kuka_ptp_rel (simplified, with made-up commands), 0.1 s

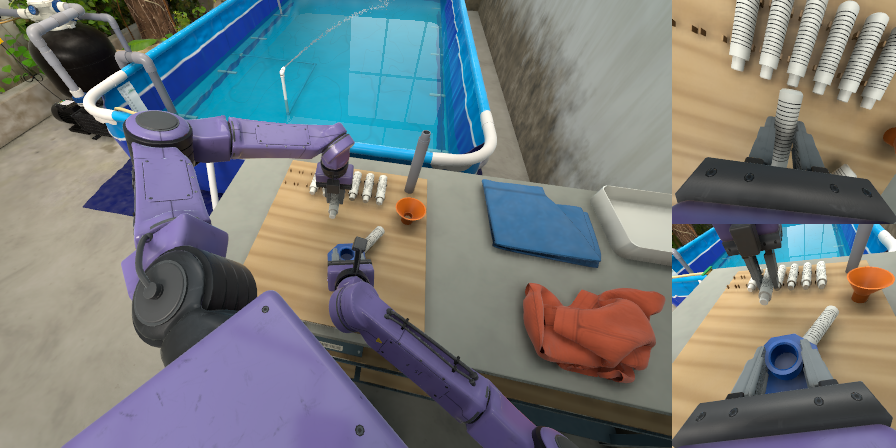R joints 47 -8 88 93 -19 72 40, 356 292 95, 54 64 -55, 76 -65 0, 46. L joints 113 80 49 102 61 82 40, 471 458 85, 8 7 -99, 65 -76 0, 26. Torso joints 770. Base. Head 47 53. Camera 100 55 678, 41 44 -80, 73 -68 0

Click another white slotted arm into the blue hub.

R: PTP_REL {A1 -0.06, A2 -0.50, A3 -0.30, A4 -0.26, A5 -1.24, A6 1.48, A7 0.67}
R: GRIP(35.4)
L: PTP_REL {A1 -1.33, A2 -1.09, A3 0.66, A4 2.00, A5 -0.77, A6 -0.23, A7 3.98}
L: GRIP(0.3)
